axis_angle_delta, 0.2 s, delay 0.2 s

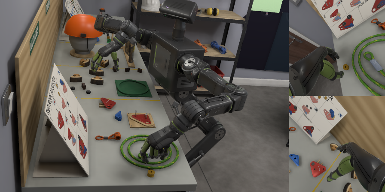R 424 46 1043, 0 0 -100, 100 0 0, 96, tips 15 -12 123, 21 106 124, 4 106 125, -13 107 122, -28 104 102. L 430 613 933, 1 -1 -100, -99 12 -1, 48, tips 15 -15 124, 24 -77 125, 6 -78 125, -10 -40 66, -22 -39 60. Base. Camera 963 1452 1659, -43 -79 -44, -90 42 12

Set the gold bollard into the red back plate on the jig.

right position: 0.0 0.0 0.0; rotation: 0.58 -0.82 0.05 0.1
left position: 0.0 0.1 -2.5; rotation: -0.57 0.82 0.02 0.6; gripper: 3.3; thumb: 0.1 -1.3 -0.2; index: 0.0 0.6 -0.1; middle: 0.0 0.7 -0.1; ring: 0.0 0.0 -0.2; little: 0.1 0.0 -0.2
